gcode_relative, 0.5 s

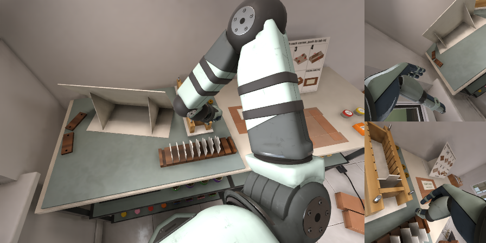R 396 -346 140, 0 -7 -100, 19 -98 7, 6, tips 13 26 104, 13 53 105, 6 36 62, -8 34 55. L 390 342 351, -1 0 -100, -97 25 1, 81, tips 13 10 103, 18 -89 104, 3 -89 105, -11 -90 102. Base. Head -31 53. Camera 117 -38 673, 51 -31 -80, -51 -86 0

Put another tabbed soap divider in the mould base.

T1 G91 G1 X-37.2 Y3.6 Z5.5 A0.3 B-0.5 C-20.4 S6.0
T2 G91 G1 X-0.2 Y-0.4 Z0.2
